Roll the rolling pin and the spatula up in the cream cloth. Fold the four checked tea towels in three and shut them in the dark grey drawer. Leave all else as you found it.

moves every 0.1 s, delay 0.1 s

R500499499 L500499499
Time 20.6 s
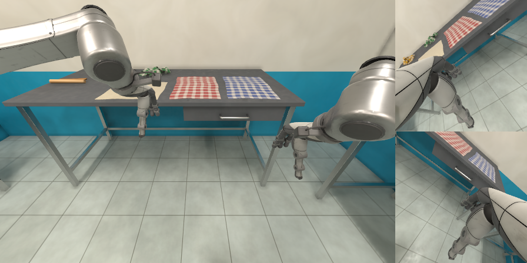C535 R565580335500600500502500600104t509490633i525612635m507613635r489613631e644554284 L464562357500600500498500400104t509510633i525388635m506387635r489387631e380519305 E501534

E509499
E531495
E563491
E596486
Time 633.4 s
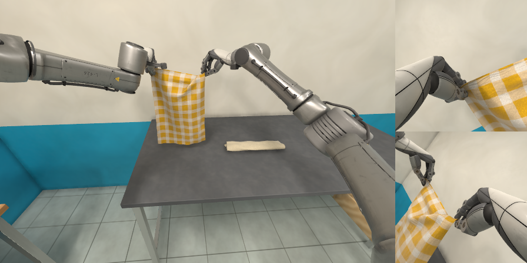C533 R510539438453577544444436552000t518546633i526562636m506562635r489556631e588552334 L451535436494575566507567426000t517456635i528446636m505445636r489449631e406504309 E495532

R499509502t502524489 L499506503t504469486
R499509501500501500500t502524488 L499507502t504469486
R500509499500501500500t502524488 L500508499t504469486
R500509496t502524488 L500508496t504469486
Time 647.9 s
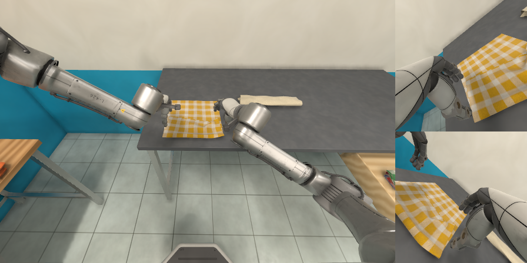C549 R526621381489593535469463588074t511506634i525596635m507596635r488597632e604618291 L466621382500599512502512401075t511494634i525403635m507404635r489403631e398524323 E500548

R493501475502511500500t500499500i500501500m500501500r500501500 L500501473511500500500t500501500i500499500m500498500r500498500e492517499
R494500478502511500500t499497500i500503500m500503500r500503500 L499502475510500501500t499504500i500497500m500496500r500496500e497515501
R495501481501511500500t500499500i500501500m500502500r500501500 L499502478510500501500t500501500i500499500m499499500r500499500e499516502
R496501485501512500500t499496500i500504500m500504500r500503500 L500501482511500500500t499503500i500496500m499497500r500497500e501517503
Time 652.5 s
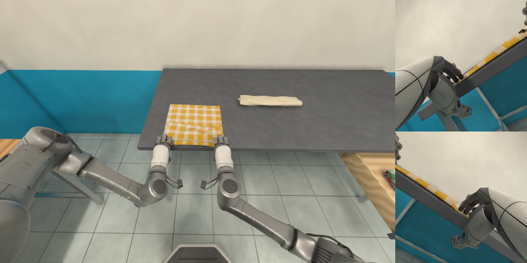C548 R523650360500568573499427568063t512513634i525591635m507592635r489591632e595639255 L466650361499568574501574432068t512490634i525407635m506406635r489410631e394588314 E500548

R500499496504499500500t501504500i500494500m500495500r500495500 L500499496504500500500t501496500i500505500m500505500r500505500e498511492
R500499496504500500500m500495500r500495500 L500499496505500500500t501496500i500505500m500506500r500505500e498511492
R500499496504500500500t501504500i500495500m500495500r500495500 L501499496505500500500t501496500i500505500r500505500e498510493
R500499496504500500500i500495500m500495500r500495500 L501499496504500500500t501496500i500505500m500505500r500505500e498510493
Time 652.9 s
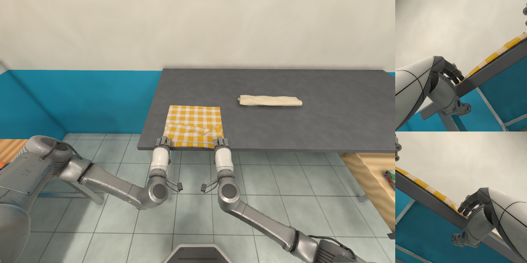C548 R523649358499563578499422563053t513517634i525586635m507587635r489585632e596639254 L466649359498563578501578437057t513485634i525412635m506412635r489415632e393593310 E500548

R501499497504500500500t500503500m500495500r500495500 L500499496504500500500t501496500i500505500m500505500r500505500e498509492
R501499497505500500500t500503500i500495500m500495500r500495500 L500498497505500500500t501495500i500505500m500506500r500506500e498509492
R500498497505500500500t500503500m500495500r500495500 L500498497505500500500i500505500m500505500e499509493
R500498497504500500500t500503500i500496500m500495500r500495500 L500498497504500500500t501495500i500505500m500505500r500505500e498509493
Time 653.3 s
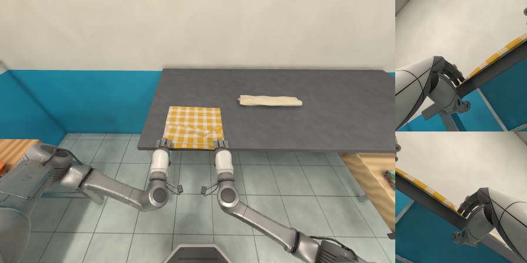C548 R523649357499558582499418558045t514521634i525581635m507582635r489579632e597638254 L466649358498557582500582443047t514480634i525418635m506417636r489420632e392597307 E500548

R501498497504500501500t500503500i500496500m500495500r500495499 L500498497504500500500i500505500m500505500r500505500e498509492
R501498496504500501500t501504500i500496500m500495500r500495499 L500499496505500500500t501495500i500505500m500505500r500505500e499509492
R500498496504500500500i500496501m500495500r500495500 L501498497505500499500i500506500m500506500r500505499e500509492
R500499497504500500500t501504501i500496501m500495500r500495500 L501498497504500499500t501495500i500506500m500506500r500506499
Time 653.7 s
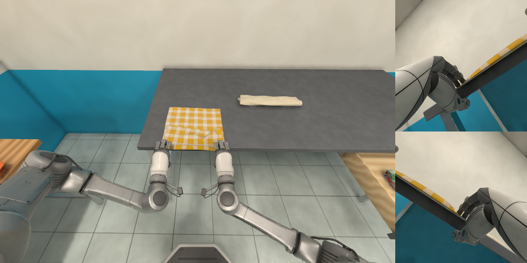C548 R523648356499553585500415553035t514525634i525576635m507577635r489574631e597638253 L466648357498552585500585448036t514475634i525423636m506422636r489425632e392601304 E500548

R500499498505500500500t501506501i500495500m500495500r500496500 L500498497504500500500i500506499m500506499e499508493
R500498498504500500500t501504500i500493499m500494499r500495500 L500498497504500500500t501495500i500506499m500506499r500505500e498509491
R500497497502500500500t501505500i500493500m500494500r500495500 L499498498503500500500i500506500m500506500r500505500
R500496497501500500500t501505500i499494500m500494500r500495500 L500497498t501496500m500505500r500505500
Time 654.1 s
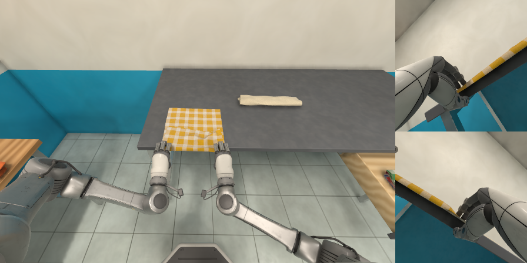C548 R523647356499547588499412547024t515530634i525570636m507571636r489569632e598638254 L466647356498547588501588453025t515470634i525430635m506428635r489431631e391604300 E500548

R500496498i499494500m500494500r500496499 L500496498t501497500i499505500m500506499r500504500
R500496498t501504500i500494499m500493499r500495499 L500495498t501497500i499507499m500507499r500505500
R500495498t501505500i500495499m500494499r500496500 L500495498t501496500r500504500
R501495498i500495500m500494500r500496500 L500496498i500505500m500505500r500504500e497502495
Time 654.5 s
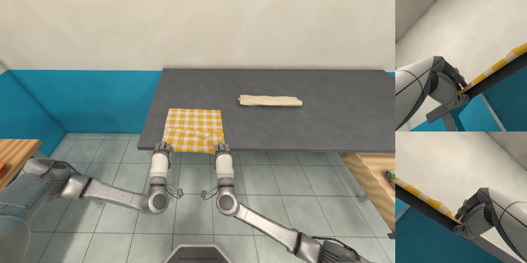C548 R523645355499547588499412547012t516536634i525564636m507564636r489563631e598638253 L466645356498547588501588453014t516466634i525436635m506435635r489437632e391604300 E500548

Rt501505500i500495500m500495500r500495500 L500497498t501496500i500504500m500505500r500506500e497503495
R500498499t501505500i500495500m500495500r500495500 L500497498t501496500i500504500m500505500r500506500
R500498499t501505500i500494500m499493499r500495500 Li500505500m500505500r500506500
Rt501506500i500493499m499493499r500495500 Lt501496500i500505500m500506500r500506500
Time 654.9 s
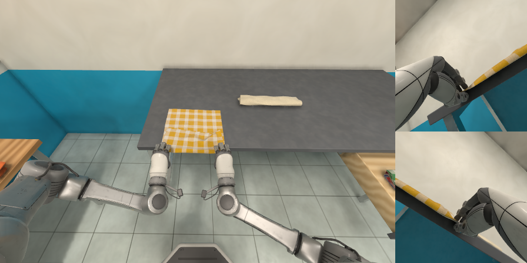C548 R523644355499547588499412547004t517540635i525559636m507560637r489558631e598638253 L466644355498547588501588453004t517461634i525441636m506441636r489443632e390605299 E500548

R500500499t501508499i499492498r500495500 Lt501496500i500506499m500506499
Rt501510497m500495498r500496500 Lt501494500i500507499m500507499
Rt502519494i497487496m500491496 Lt501496499i499505499m500503499
Rt503527489i495483493m499489494 Lt502487496i498508497m500506497
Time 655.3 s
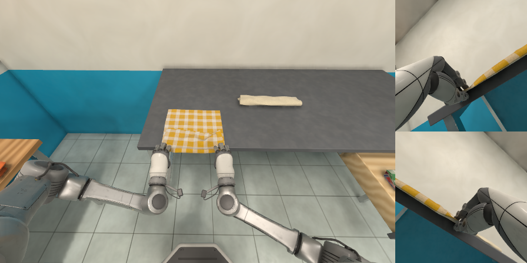C548 R523644355499547588499412547002t517540636i526557637m507558637r489553632e598638254 L466644356498546589501589454002t516462636i526444636m507443637r489447632e390605299 E500548

Rt503528489 Lt503478492i496513495m499509495
Rt503527489 Lt503473490i496515494m499510495
Rt503525490i497482493 Lt503474490
Rt503525490 Lt503474490
R501502499t503525490 L500501499t503475490
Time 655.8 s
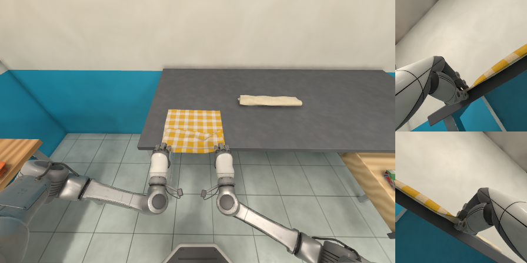C548 R523643355499546589499411546000t517542635i524558637m506558637r489553632e598638254 L466644356498546589501589454000t517460635i526444636m507444636r489447632e390605299 E500548

R501499496497500500500t503525490 L500497496497500500500t503475490
R500494491494500500500t503525490 L501492491495500500500t503475490
R500488488493500500500t503525490m500491496 L501487488494500500500t503475491
R500484486494500500500t503524490 L500484486494500500500t503475491
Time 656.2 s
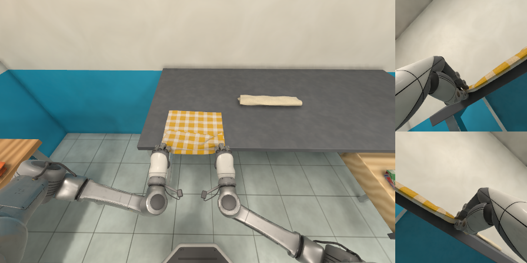C548 R523642352499551586500414551000t517543635i524557636m506556636r489552632e598638251 L467642353499550586501586450000t517460635i526444636m507445636r489448632e389604298 E500548

R500482487493500500500t503524490 L500482487493500500500t503476491
R500482489492500500500t503524490 L500482489491500500500t503476491e492488502
R501481491492501499500t503524490 L500481491491500500500t503475491e492486504
R501480493491501499500t503524490 L501480492491500500500t503475491i496515494
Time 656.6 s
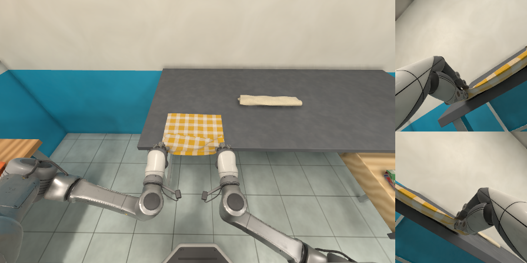C548 R523635347499561580499420561000t517543635i524557636m507556636r489551632e598639246 L467635348499561580501580439000t517459635i526444636m507444636r489448632e385601298 E500548

R500480494491500500500t503524490 L500480494491500500500t503475490
R500479496491500500500t503524490e491503512 L500480496491500500500t503475490m499510495
R501478501490501500500t503524490e489502520 L500479501490500500500t503475490i495516494
R501478506488501500500t503524490e484502527 L500478507488500500500t503475490
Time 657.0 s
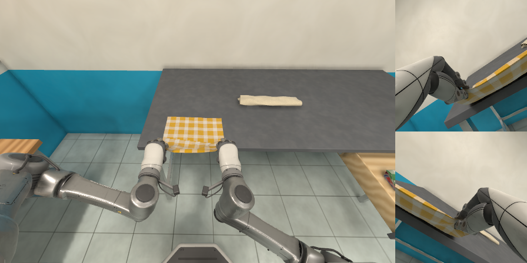C548 R523627345499571570499430571000t517543635i524557636m507556636r489551632e594640248 L467627346499571570501570429000t517459635i527445636m507444637r489448632e382596299 E500548

R500479511487501500500t503524490e481500534 L501478511487500500500t503475490m499511495
R500479513487500500500t503524490 L500479513487500500500t503474490
R500479515487500500500t503524490 L500480515488500500500t503474490
R500482516487500499500t503524490 L500482517488500500500t503474490e498470513
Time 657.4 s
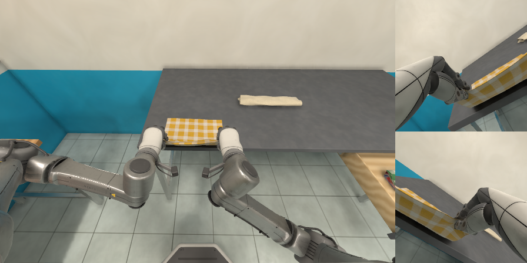C548 R523619350499583555499445583000t517543635i524557636m507556636r489551632e587640261 L467619350499584555501555416000t517460635i528447635m506445637r489448632e380586303 E500548

R500485518487500499500t503524490 L500485518487500500500t503474490e498470512
R501487520486501500500t503524490 L500487520486500500500t503474490e498472510
R501489522486501500500t503524490 L501489521486500500500t503474490e500473510
R501490522486500500500t503524490 L500490521487500500500t503474490
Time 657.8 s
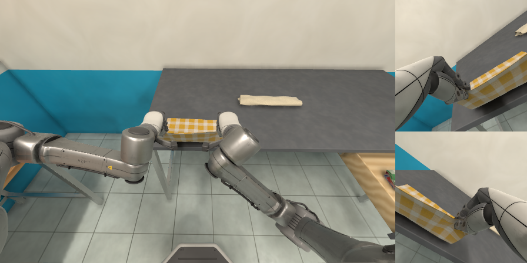C548 R523613357500593537499463593000t517543635i524557637m507556636r489551632e578636278 L467613358499593537501537407000t517460635i528447635m506445637r489448632e379574308 E500548

R501491519487500500500t503524490 L500491519487500500500t503474490
R501493514488500500500t503524490 L500493515487500500500t503474490
R501495507492500500500t503524490 L500496507492500500500t503474490
R501498502t503524490 L500497501t503474490
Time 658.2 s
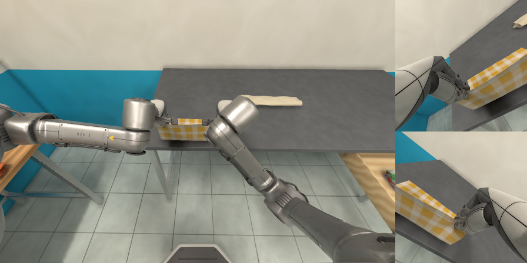C549 R523611364499598518499482598000t517543635i524557637m507556636r489551632e571630292 L466611365499598519501519402000t517460635i528447635m506445637r489448632e380564311 E500548

Rt503524490 Lt503474490
Rt503524490 Lt503474490
R501499499t503524490 L501500499500500500500t503474490
Rt503524490 Lt503474490
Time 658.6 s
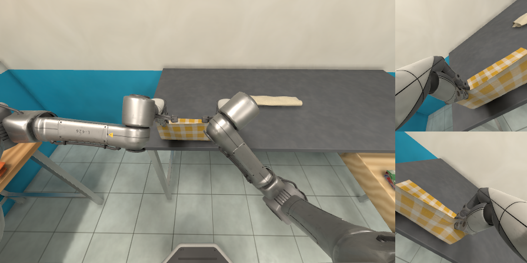C549 R523611364500599517499483598000t517543635i524557637m507556636r489551632e570629293 L466611365499598518501518402000t517460635i528447635m506445637r489448632e380563312 E500548

Rt503524490 Lt503474490
R502499499t503524490 Lt503474490
Rt503524490 Lt503474490
Rt503524490 Lt503474490
Rt503524490 Lt503474490
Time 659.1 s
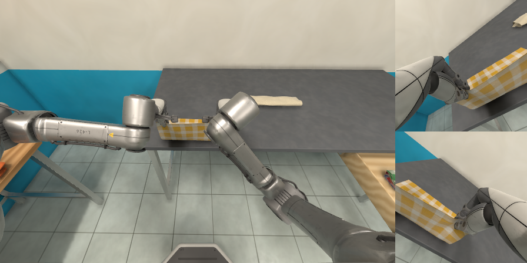C549 R523611364500598517499483598000t517543635i524557637m507556636r489551632e570629293 L466611365500598518501518402000t517460635i528447635m506445637r489448632e380564312 E500548

Rt503524490 Lt503474490
Rt503524490 Lt503474490
Rt503524490 Lt503474490
Rt503524490 Lt503474490
Rt503524490 Lt503474490
R501500502499500500500t503524490e503497504 L500500502499500500500t503474490
R501501507497500500500t503524490e505492510 L501501508497500500500t503474490
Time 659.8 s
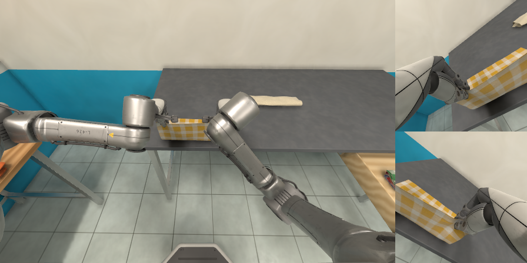C549 R523611364500598517499483598000t517543635i524557637m507556636r489551632e570629293 L466611365500598518501518402000t517460635i528447635m506445637r489448632e380564312 E500548

R502502513495500500500t503524490e508488515 L502501515495500500500t503474490
R503502518495500500500t503524490e508486517 L502502519494500500500t503474490
R503504520495500500500t503524490e503488515 L502503521495500500500t503474490
R502504520495500500500t503524490e499490513 L501504522495500500500t503474490
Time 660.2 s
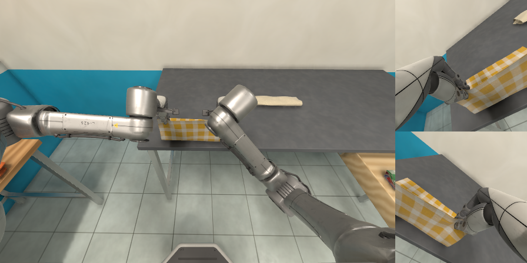C549 R523612370500599511499489599000t517543635i524557637m507556636r489551632e573624299 L467612371500599511502511401000t517460635i528447635m506445637r489448632e382562314 E500548

R501506521494500500500t503524490e496489513 L500506523494500500500t503474490
R500509523492500500500t503524490 L500509525492500500500t503474490
R500513524490500500500t503524490 L500512526491500500500t503474490
R501516524490500501500t503524490 L500515526490500500500t503474490
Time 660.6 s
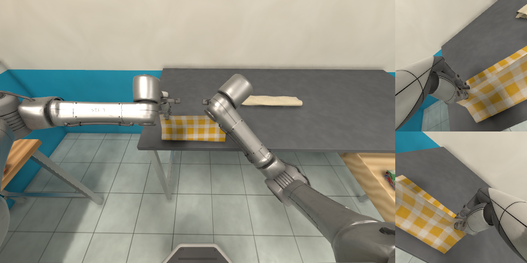C549 R524615379501600501499499600000t517543635i524557637m507556636r489551632e571620304 L467615381500600501502501400000t517460635i528447635m506445637r489448632e386560317 E500548

R501517523490500501500t503524490 L500517524490500500500t503474490e518499512
R501517520490500500500t503524490 L500517522490500500500t503474490
R500518518491500500500t503524490e496485514 L500517519491500500500t503474490
R500519517491500500500t503524490e502482515 L500519516491500500500t503474490
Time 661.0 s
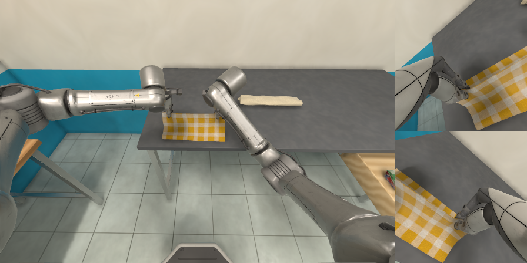C549 R524623388500599484499516599000t517543635i524557637m507556636r489551632e568614310 L467622391500599485502485401000t517460635i528447635m506445637r489448632e393560322 E500548

R501521515491500500500t503524490e502483514 L500521514491500500500t503474490
R501524513492500500500t503524490e497488511 L499524513492500500500t503474490
R501523510492500500500t503524490 L499523510492500500500t503474490
R500520507493500501500t503524490 L500520507492500500500t503474490
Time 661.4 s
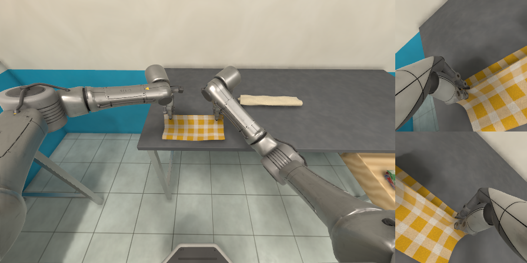C549 R524632394501596471499530596000t517543635i524557637m507556636r489551632e567608315 L467632397500596471501471404000t517460635i528447635m506445637r489448632e401563326 E500548

R500513504494500501500t502521491i497485494m499493496r500501500 L500513505494500500500t503476491i494511495m499509495
R501505502t501511496i499493497m499498498r500505500 L500505502t501486495i496504498m500502497r500495500
Rt500500499i500502499m500505499r500509500 Lt500498498i498495500m500495498r500491500
Rt499495500i501508500m500506499r500509500 Lt500502499i500491500m500493499r500489500
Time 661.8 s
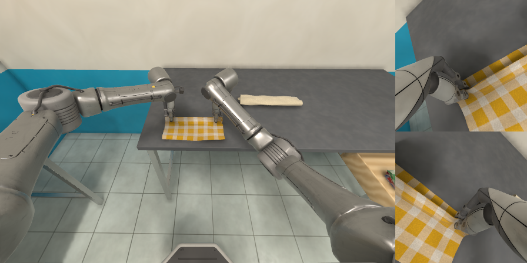C549 R523638397500592462499538592000t517544635i524558637m506556636r489553631e565605317 L467638399501593462501462407000t517460635i526446635m506445637r489447632e408565328 E500548

Rt499494500i500505498m500506499r500507500 Li499489500m500493499r500493500
R500500499t499494500i500503499m500503500 Li499490499m500496500
Rt500498500i500500499 Li500497500m500499500
Ri500499500 Li500501500
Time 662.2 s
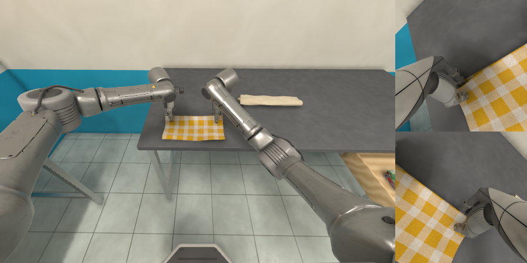C549 R524638397500593462499538593009t517538634i525563635m506563635r489563631e565605317 L467638399500593463501463407009t517461634i525436635m506437635r489437632e407565328 E500548

Rt500497500i500503500m500503500r500504500 Lt499504500i500499500m500497500r500497500
R500498499 L500498499
hold
hold
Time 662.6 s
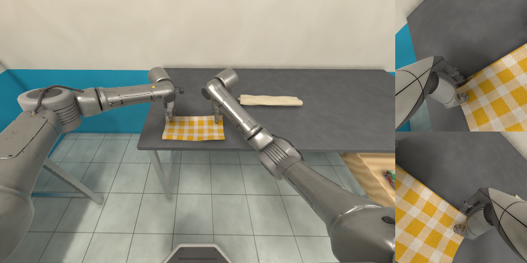C549 R524638397500593462499538593014t516536634i525565635m507565635r489566631e565605317 L467638399500593463501463407014t516464634i525435635m506435635r489434632e407565328 E500548

Rt500497500i500503500m500503500r500503500 L501498499t500503500i500497500m500497500r500497500
R500498500 L501498500
R500497500t499497500i500503500m500504500r500503500 L501497501i500497500m500497500r500497500
R500496501t499497500i500503500m500504500r500503500 L500496501t499503500i500496500m500496500r500496500
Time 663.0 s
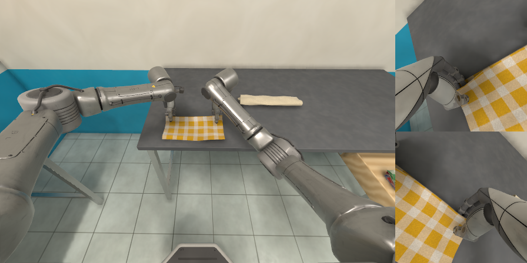C549 R523638397500593462499538593020t516532634i525569635m507569635r489570631e565605318 L467638400500593463501463407020t516468634i525431636m506431635r489431632e408565328 E500548

R501495501t499497500i500503500r500503500 L500495500i500497500m500497500
R501495501t499495500i500505500m500504500r500504500 L500495501t499505500i500495500m500496500r500495500
R500495501t499497500i500503500 L500495502t500502500i500498500m500498500r500498500
R500494503t499495500i500505500m500505500r500505500 L501495502t499505500i500496500m500496500r500496500
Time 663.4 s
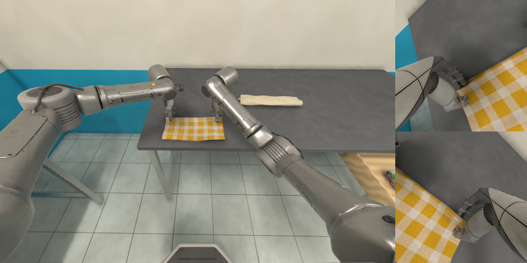C549 R524636398500593462499538593029t515528634i525573635m507573635r489574631e565604318 L467636401500593463501463407029t515472634i525427636m506427635r489426632e408564328 E500548

R500494504t500497500i500502500m500503500r500503500 L501494502t500502500i500499500m500498500r500498500
R501493504t499495500i500505500m500505500r500505500 L500493503t499505500i500496500m500495500r500495500
R501492502t500498500i500502500m500502500r500502500 L500492503t500502500i500498500m500498500r500498500
R501491501t499495500i500505500m500505500r500505500 L500491502t499505500i500495500m500496500r500496500
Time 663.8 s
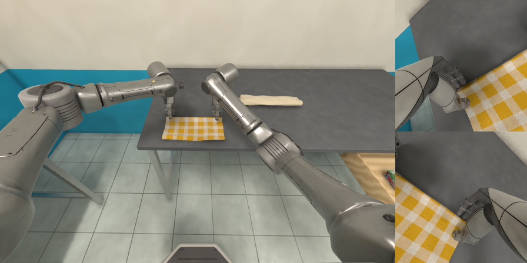C549 R524634400500593462499538593039t514523634i525578635m507579635r489579632e564602320 L466634402500593463501463407037t514476634i525423636m506423635r489422632e409563329 E500548

R500489500502500500500t500497500i500502500m500502500r500502500 L501488500502500500500t500502500i500498500m500499500r500499500
R500485498504500500500t499495500i500505500m500505500r500505500 L500485498504500500500t499504500i500496500m500496500r500496499
R500482496506500500500t500498500i500502500m500502500r500502500 L500482496506500500500t500502500i500498500m500498500r500498499
R500479495506500500500t499495500i500505500m500504500r500505500 L500479495506500500500t499505500i500495500m500495500r500495500
